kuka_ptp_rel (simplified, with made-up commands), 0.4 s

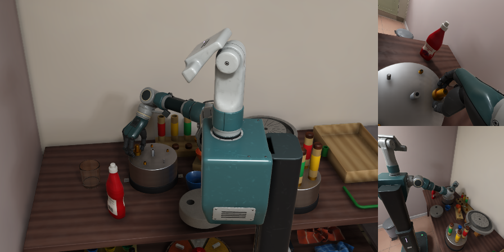R joints -8 62 22 60 97 -85 -88, 362 -589 948, 0 0 -100, 66 76 0, 39, tips 15 20 124, 24 74 125, 6 73 125, -10 40 66, -21 39 59. Torso joints 826. Base. Camera 128 1001 2010, 1 -86 -51, -100 -2 1

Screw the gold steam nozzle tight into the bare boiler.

PTP_REL {A1 17.99, A2 0.94, A3 -15.86, A4 -11.25, A5 -3.85, A6 -12.25, A7 -20.29}
GRIP(25.5)
SET_thumb({thumb_x 0.0, thumb_y 6.5, thumb_z 0.0})
SET_index({index_x 0.0, index_y -7.8, index_z 0.0})
SET_middle({middle_x 0.0, middle_y -7.8, middle_z 0.0})
